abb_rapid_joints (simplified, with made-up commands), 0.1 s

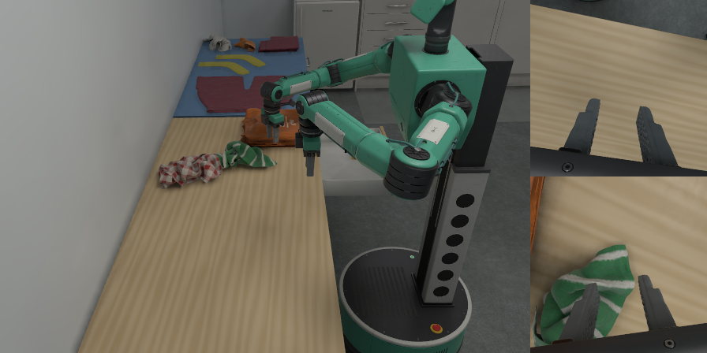R joints 50 45 -57 99 63 -96 13, 580 -270 915, 0 1 -100, -53 85 1, 40. L joints 103 64 -95 125 -82 91 -118, 461 284 1124, 1 -1 -100, -1 100 -1, 38. Torso joints 717. Base. Camera 548 1454 1896, 3 -82 -57, -100 -2 -3
T_ROB_R: MoveAbsJ [49.5,44.6,-56.6,99.4,63.4,-96.1,13.0], v10, fine, tool0;
T_ROB_R: g_MoveTo 40.5;
T_ROB_L: MoveAbsJ [102.9,63.7,-95.1,125.3,-82.1,91.4,-118.1], v10, fine, tool0;
T_ROB_L: g_MoveTo 38.4;
Set_torso [716.6];
Set_base [0.0,0.0,0.0];

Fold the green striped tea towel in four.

T_ROB_R: MoveAbsJ [49.6,44.4,-58.1,98.2,63.2,-94.5,4.2], v80, fine, tool0;
T_ROB_R: g_MoveTo 37.5;
Set_base [0.1,0.0,0.0];
